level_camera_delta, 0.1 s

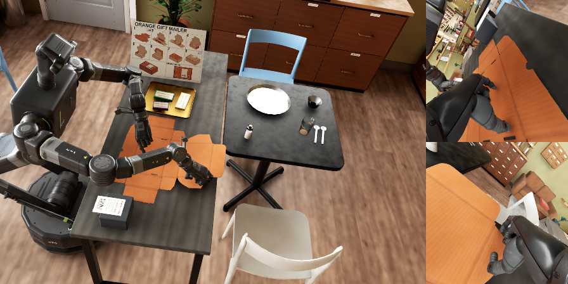R 104 1350 970, 1 100 -1, 99 -1 -11, 32, tips 16 16 107, 15 83 109, 6 44 74, -10 40 66, -22 39 59. L -159 1370 1171, 27 96 1, -7 2 100, 60, tips 13 6 124, 14 -94 126, 6 -44 67, -10 -41 60, -22 -41 54. Base. Camera 1385, 10 74 67, 99 -13 0

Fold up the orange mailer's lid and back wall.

R488482503499499487485t500499500i502485496m500500500r500500500l500500500 L501515502501500501485t502493501i501500500m500500501r500500501l500500501 B500500500
